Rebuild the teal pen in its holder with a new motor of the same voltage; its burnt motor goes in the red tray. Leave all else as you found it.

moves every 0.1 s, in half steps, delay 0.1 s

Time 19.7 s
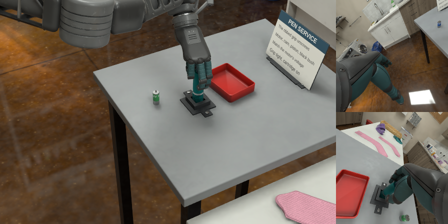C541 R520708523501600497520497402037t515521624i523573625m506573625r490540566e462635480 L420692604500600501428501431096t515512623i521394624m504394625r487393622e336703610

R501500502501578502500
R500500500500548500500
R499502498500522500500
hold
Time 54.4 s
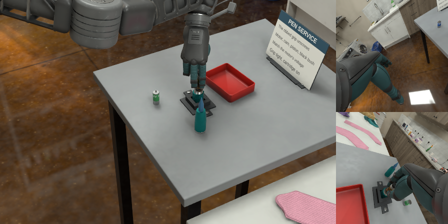C541 R520710523501600497490497401009t516533624i524558626m506557625r490543556e464641487 L420692604500600501428501431096t515512623i521394624m504394625r487393622e335703610

R496496495507392494500t501510497
R496496495507390496500t501511497i498492497m500497499
R499496498506388498500
R499496498504388499500t500511497
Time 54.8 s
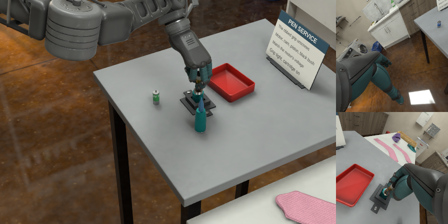C541 R519709523505600503564500423009t516534624i524558626m506557625r490543556e456635468 L420692604500600500428501431096t515512623i521394624m504394625r487393622e335703610

R502494499502388499500
R502494499502390501500e444470437
R502496499502404501500
R504496499504418501500
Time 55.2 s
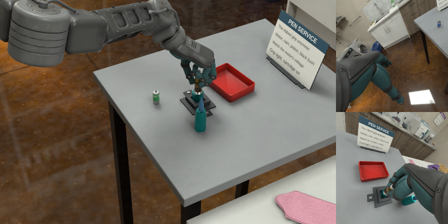C541 R519708523500600506600500493009t515534624i524558626m506557625r490543556e444628454 L420692604500600500428501431096t515512623i521394624m504394625r487393622e335703610

R502498499502426501500
R502496501502434499500
R502496501502442499500
R504496499502446499500
